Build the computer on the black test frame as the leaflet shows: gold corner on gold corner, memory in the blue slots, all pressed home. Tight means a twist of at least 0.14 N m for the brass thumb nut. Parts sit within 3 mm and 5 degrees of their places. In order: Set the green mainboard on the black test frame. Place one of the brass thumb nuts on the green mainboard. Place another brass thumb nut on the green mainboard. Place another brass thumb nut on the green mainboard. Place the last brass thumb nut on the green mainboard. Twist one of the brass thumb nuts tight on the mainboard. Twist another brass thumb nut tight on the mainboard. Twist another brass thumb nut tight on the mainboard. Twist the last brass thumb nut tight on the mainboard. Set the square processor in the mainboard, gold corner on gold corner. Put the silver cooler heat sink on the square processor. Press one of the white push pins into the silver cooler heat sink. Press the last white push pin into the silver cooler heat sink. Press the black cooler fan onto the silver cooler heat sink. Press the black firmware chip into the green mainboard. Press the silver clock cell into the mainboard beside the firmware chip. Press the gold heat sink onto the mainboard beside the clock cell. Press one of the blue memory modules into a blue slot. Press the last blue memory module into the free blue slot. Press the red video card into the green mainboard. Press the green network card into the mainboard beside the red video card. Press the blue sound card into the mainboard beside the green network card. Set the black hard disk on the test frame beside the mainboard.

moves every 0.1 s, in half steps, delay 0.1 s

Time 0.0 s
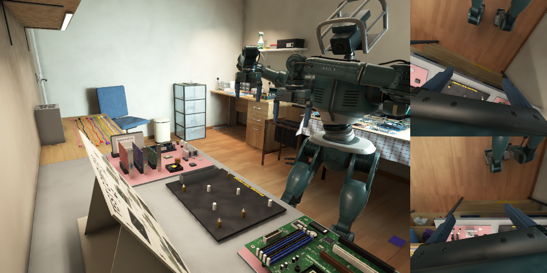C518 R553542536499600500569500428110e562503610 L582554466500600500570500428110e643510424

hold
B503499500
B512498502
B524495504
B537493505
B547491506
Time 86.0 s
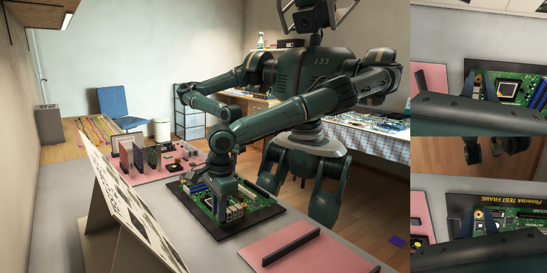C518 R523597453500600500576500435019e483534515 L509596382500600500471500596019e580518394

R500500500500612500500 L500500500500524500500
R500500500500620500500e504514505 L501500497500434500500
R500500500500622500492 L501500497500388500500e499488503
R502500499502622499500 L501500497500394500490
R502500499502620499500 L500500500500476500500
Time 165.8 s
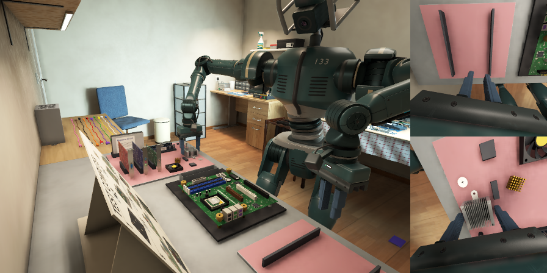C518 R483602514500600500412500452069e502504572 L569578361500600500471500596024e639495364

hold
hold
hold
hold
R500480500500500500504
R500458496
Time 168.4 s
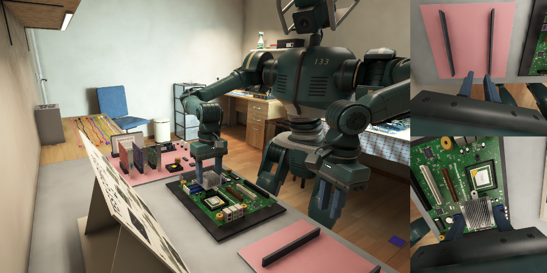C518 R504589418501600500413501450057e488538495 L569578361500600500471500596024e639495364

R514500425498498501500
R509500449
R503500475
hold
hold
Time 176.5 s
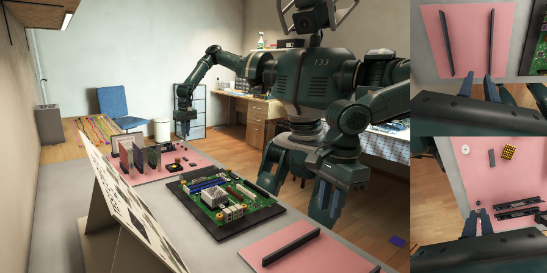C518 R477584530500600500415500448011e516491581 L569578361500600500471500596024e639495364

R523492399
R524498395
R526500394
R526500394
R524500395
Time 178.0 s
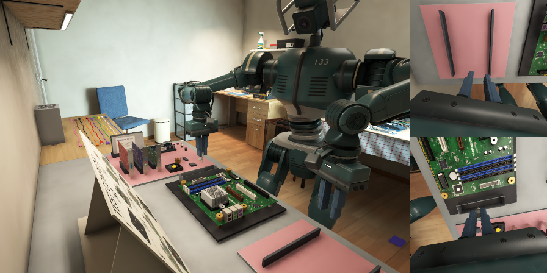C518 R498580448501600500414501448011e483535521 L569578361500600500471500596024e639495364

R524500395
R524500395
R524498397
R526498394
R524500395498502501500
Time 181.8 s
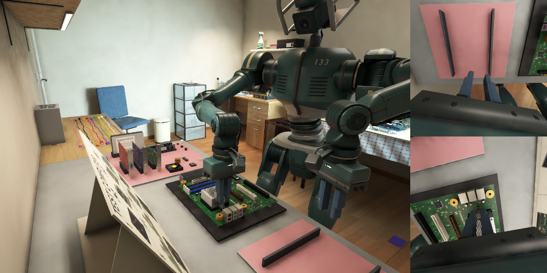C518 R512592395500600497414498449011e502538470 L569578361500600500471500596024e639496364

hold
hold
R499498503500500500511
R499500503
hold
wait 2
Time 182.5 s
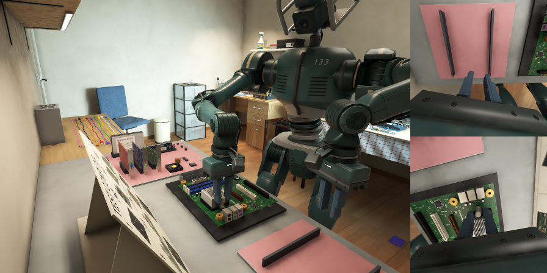C518 R512592395500600497414499449022e501538471 L569578361500600500471500596024e639495364

hold
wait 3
R501500497
hold
hold
hold
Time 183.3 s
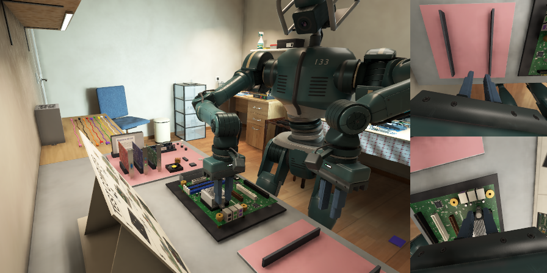C518 R512592395500600498414499449022e502538470 L569578361500600500471500596024e639495364

R500480500
R501456502500500500503
R498428505
R494418518
R486442549
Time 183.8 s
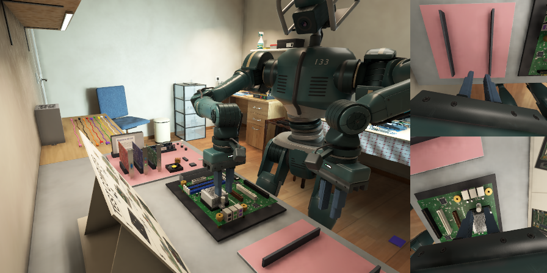C518 R512583395500600497414499449025e500534470 L569578361500600500471500596024e639495364

R477480585502500499500
R472506605e456522592
R471512607
R473514607
R473514607
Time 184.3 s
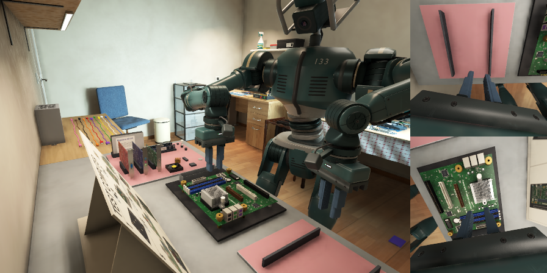C518 R506576416500600497414498449025e489535489 L569578361500600500471500596024e639495364

R472514605
R472512605502498499500
R472512605
R473512607504500498500
R472512605
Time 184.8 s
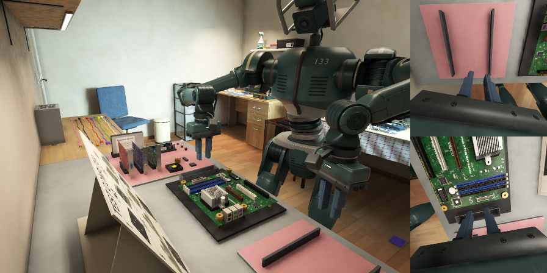C518 R498579444499600498414498448025e483535518 L569578361500600500471500596024e639495364

R472512605
R474512604
R472512605
R471512603
R473512602
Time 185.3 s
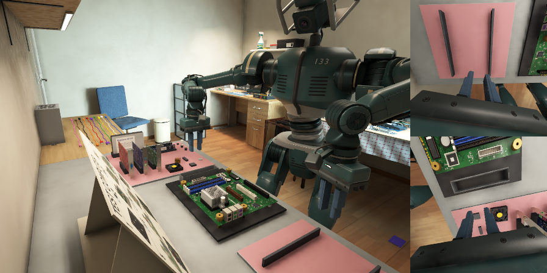C518 R490583472499600499414499448025e487526547 L569578361500600500471500596024e639495364

R472512605
R472510605501500497500
R471510603
R471512603
R472512605
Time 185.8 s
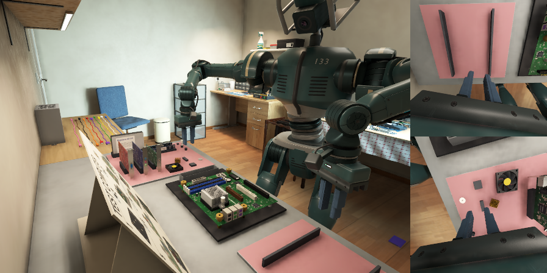C518 R482585499500600499415500448025e498507569 L569578361500600500471500596024e639495364

R472512605e552446537
R471512603
R471510603
R473510602
R475512597
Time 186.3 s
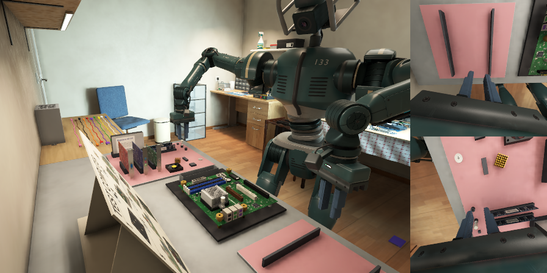C518 R473588527500600499415500448025e511493578 L569578361500600500471500596024e639496364

R479510576
R485506552
R491502525
hold
hold
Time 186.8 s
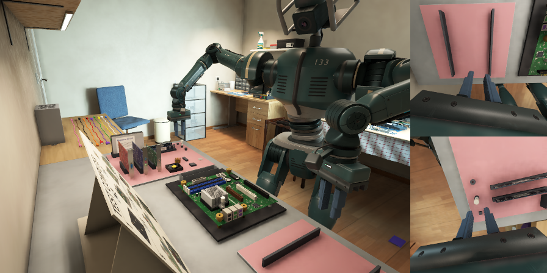C518 R468590545500600500415500448025e516489580 L569578361500600500471500596024e639496364

hold
hold
R506508489
R513516479
R513526479
R511530485
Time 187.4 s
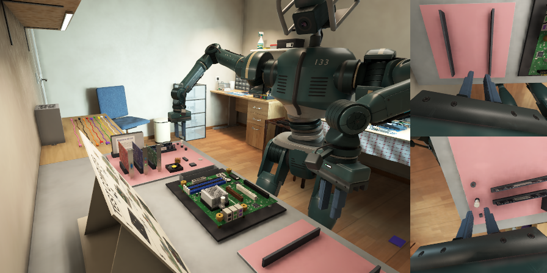C518 R470592543500600500415500448025e514489579 L569578361500600500471500596024e639496364

R507526491
R503518497
R500510500
hold
hold
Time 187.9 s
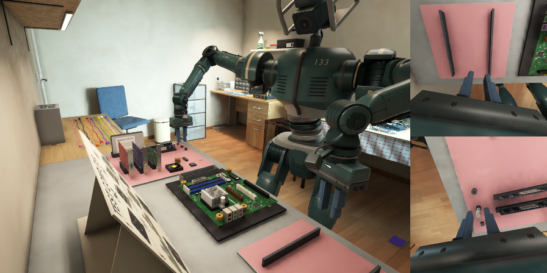C518 R471598540500600500415500448025e511492578 L569578361500600500471500596024e639496364

R500500500500500500475
hold
hold
hold
hold
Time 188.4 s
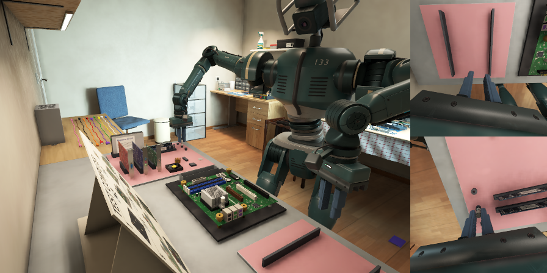C518 R471598541500600500415500448011e511492578 L569578361500600500471500596024e639496364

hold
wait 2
R500480500
R500456500
R500428496e535476516
R503416486
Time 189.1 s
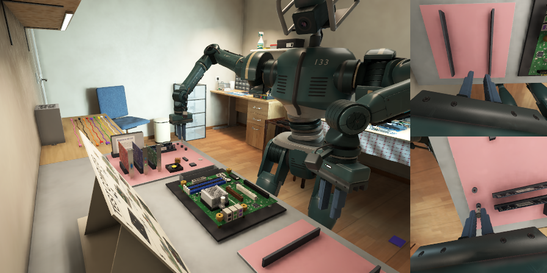C518 R471592541500600500415500448011e513490579 L569578361500600500471500596024e639496364

R509438453
R518474417
R522498396
R524504395
R524506395500500500500
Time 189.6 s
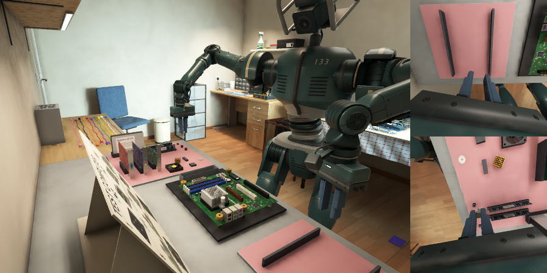C518 R475581522500600500415500448011e513490579 L569578361500600500471500596024e639495364

R522506396
R522506396
R524504395
R524504395
R522504396
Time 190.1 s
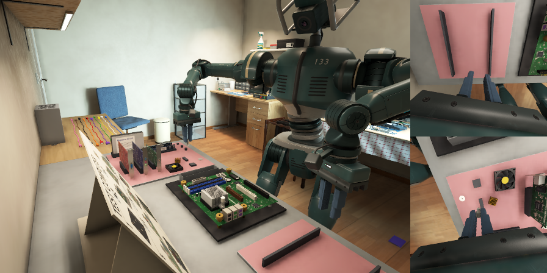C518 R481583497500600500414500448011e497509568 L569578361500600500471500596024e639495364

R522506396
R522506396499500503500e460572404
R524504395e467562399
R523504393e474554394
R524506395
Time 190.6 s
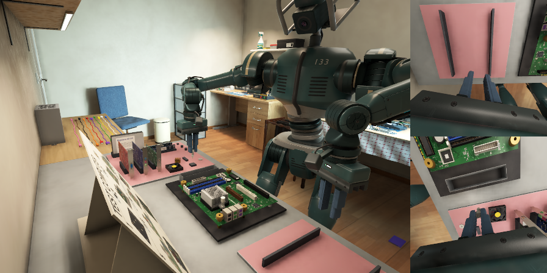C518 R489584466500600500414499449011e486530544 L569578361500600500471500596024e639495364

R522506396
R522504396
R524504395
R524504395500502500500
R522506396
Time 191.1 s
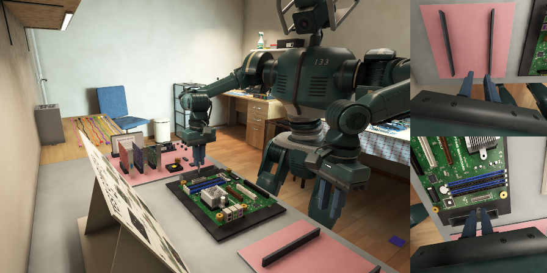C518 R495585441500600500414500449011e485540515 L569578361500600500471500596024e639495364

R523506398
R520504403
R516502424
R511502448
R505502474
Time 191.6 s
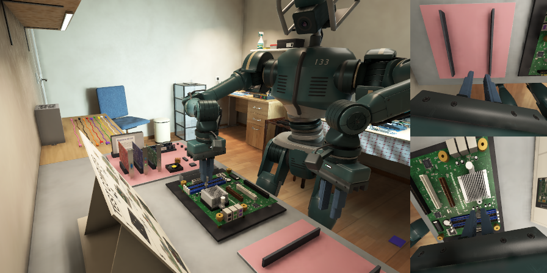C518 R501587414501600501414501450011e491541489 L569578361500600500471500596024e639495364

R501500493498500501500
R500500500
hold
R500502500
R500510500
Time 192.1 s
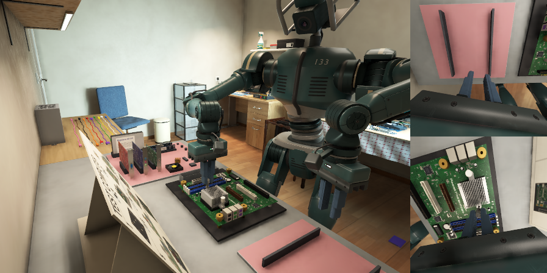C518 R502587412500600500414500450011e492540486 L569578361500600500471500596024e639495364

R498518501497500499500
R498518501
R500516500
hold
R500508500
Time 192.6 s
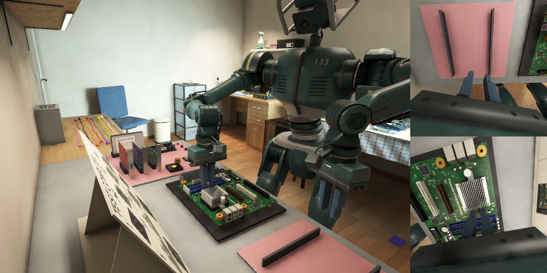C518 R501590413500600499414500450011e492542487 L569578361500600500471500596024e639495364

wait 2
R499516498
R499526498
R499534498
R499540498
R499534498
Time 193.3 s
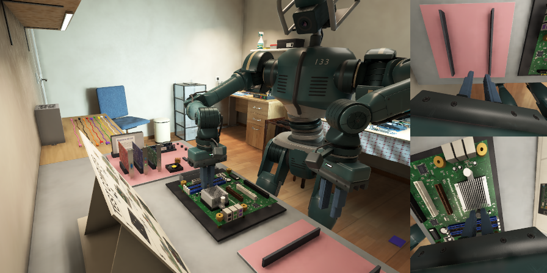C518 R501592413500600499414500450011e493542487 L569577361500600500471500596024e639495364

R500532500
R500524500
R500514500
R499506498
R499498498
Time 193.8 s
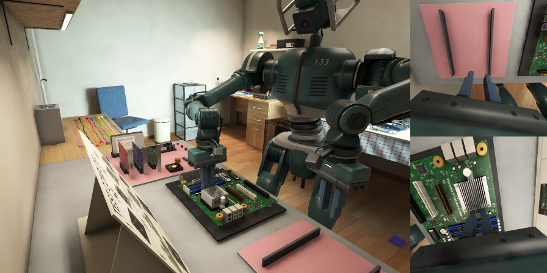C518 R501592413500600498414500450011e493542487 L569578361500600500471500596024e639496364

hold
hold
hold
R499498498498500501511
R499500498
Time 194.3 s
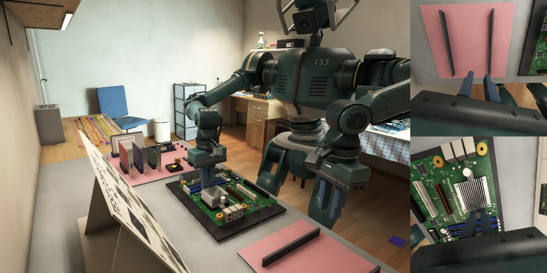C518 R501592412501600499414500450012e493542487 L569578361500600500471500596024e639495364

R500502500
hold
hold
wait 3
R500480500
R501456502500500500540
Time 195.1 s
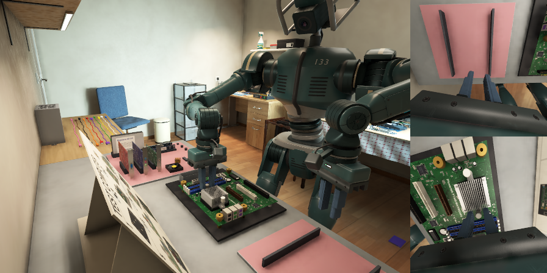C518 R501592412500600498414499450022e492542488 L569578361500600500471500596024e639495364

R498428505500500500540
R493420516502506499540
R481452543502530499538
R470496573500554500500e483516570
R462526591500566500500
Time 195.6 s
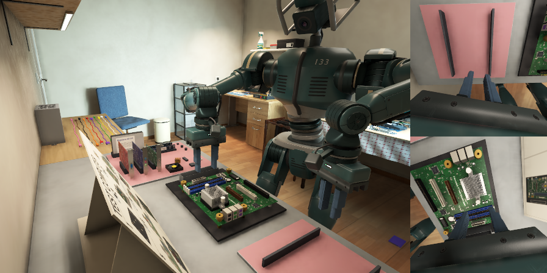C518 R500577416500600498410499457049e489537490 L569578361500600500471500596024e639495364

R460532597502568499500
R460534597502568499500
R461534594502568499500
R461534594501568497500
R462534596501566497500
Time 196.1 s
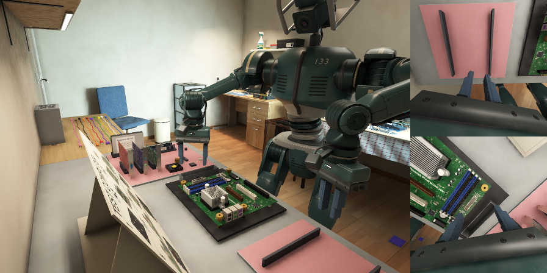C518 R488584441499600499402499518069e486542516 L569578361500600500471500596024e639495364

R460532597502566499500
R460532597502568499500
R461532594502566499500
R463532589502562499500
R473526570502548499500
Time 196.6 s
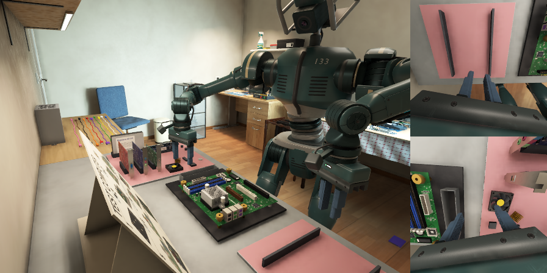C518 R477593467500600500431500572069e488538541 L569578361500600500471500596024e639495364

R480516547500534500500
R490508524500518500500
hold
hold
hold
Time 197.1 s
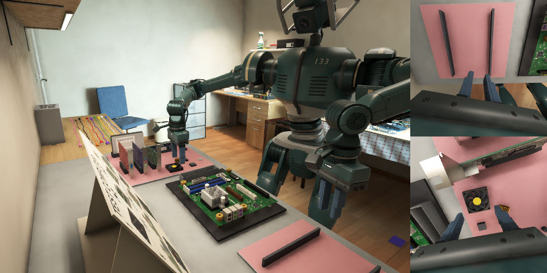C518 R473597478500600500453500588069e490533550 L569578361500600500471500596024e639495364

R491510495
R481520491500500500500
R478528489500502500500
R481532491500502500500
R489528494
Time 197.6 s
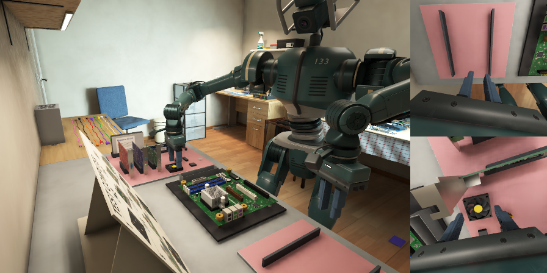C518 R470600477500600500453500588069e490536548 L569578361500600500471500596024e639495364

R497520497
hold
hold
R500500500500500500479
hold
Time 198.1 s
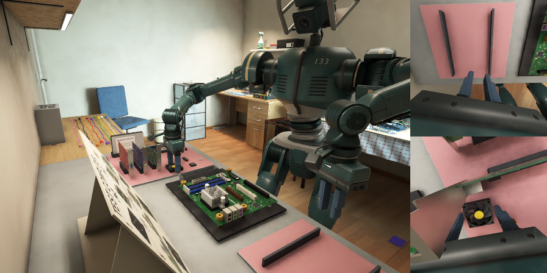C518 R468605476500600500454500589069e490538546 L569578361500600500471500596024e639495364

hold
hold
hold
hold
R500478500
R504460494
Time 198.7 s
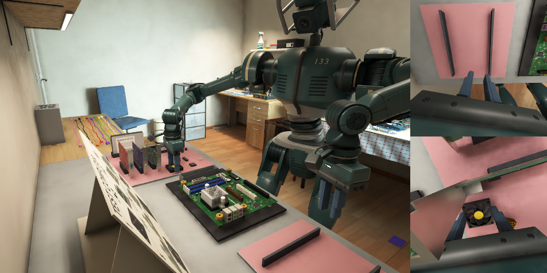C518 R468605476500600500454500589057e490538546 L569578361500600500471500596024e639495364

R519456462
R536464429500498500500
R546470407
R547474405500498500500
R549476404500498500500
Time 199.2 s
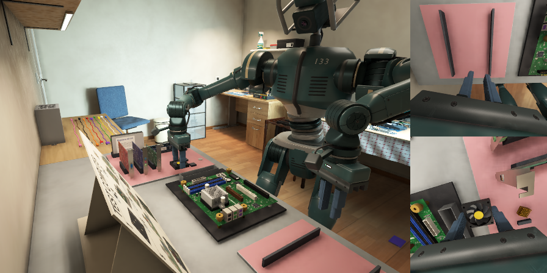C518 R476595460500600500453500588057e488541537 L569578361500600500471500596024e639495364

R549476404500498500500
R548474402500498500500
R546474403
R547476405500498500500
R549476404e510488403
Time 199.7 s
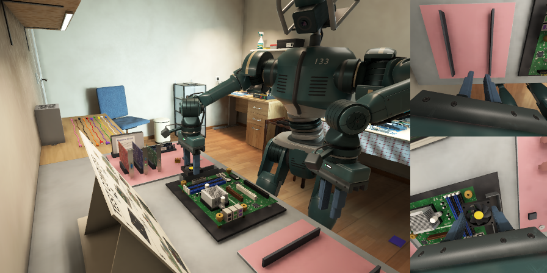C518 R490588435501600501451500587057e488547511 L569578361500600500471500596024e639495364

R549476404498498501500e510476405
R547476405498496501500e518476406
R546478407
R544484413
R531504438
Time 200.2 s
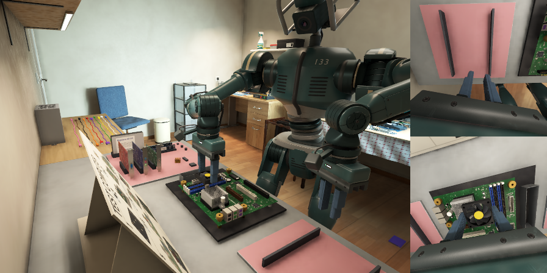C518 R503582410501600501449500586057e494542485 L569578361500600500471500596024e639495364

R517522467
R504520490
R501508497
R500502500500498500500
hold
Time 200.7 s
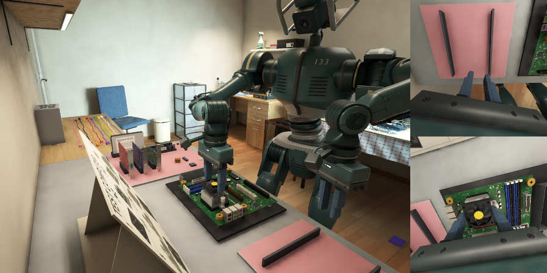C518 R506585403501600500449500586057e498542477 L569578361500600500471500596024e639495364

hold
R501508502
R501518502
R501522502
R500518500
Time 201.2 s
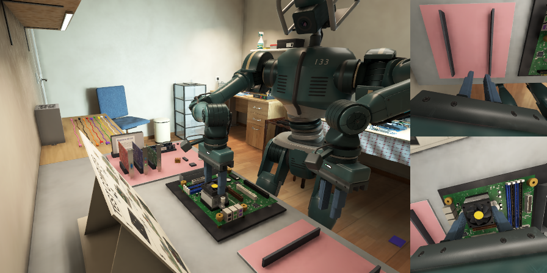C518 R507588403501600501449500586057e499542477 L569578361500600500471500596024e639495364

R500510500
R500506500502500499500
hold
hold
R500514500
R500524500
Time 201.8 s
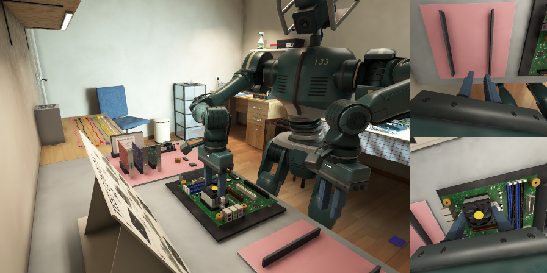C518 R507589403501600501449500586057e499543477 L569578361500600500471500596024e639495364

R500532500
R500540500
hold
hold
R500528500
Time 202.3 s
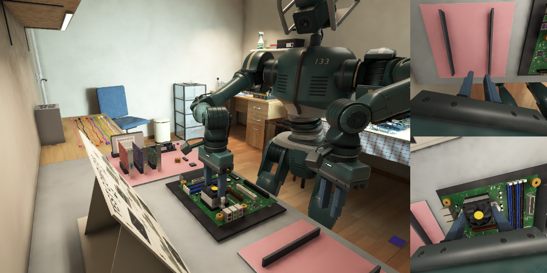C518 R507589404501600501449500586057e499543477 L570577361500600500471500596024e639495364

R500518500
R500506500
R500498500500500500500
R500496500
hold
